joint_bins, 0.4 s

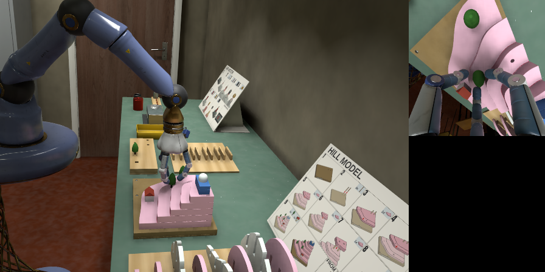R joints 37 42 24 96 -26 46 64, 528 -177 97, 1 -4 -100, 42 -91 4, 36, tips 0 -26 146, 22 13 146, -22 13 146. Torso joints 597. Base. Camera 389 -1132 617, 22 90 -36, 98 -20 9

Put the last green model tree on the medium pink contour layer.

128 101 136 141 141 129 130 79 128 124 128 131 130 128 125 129 128 128 128 128 128
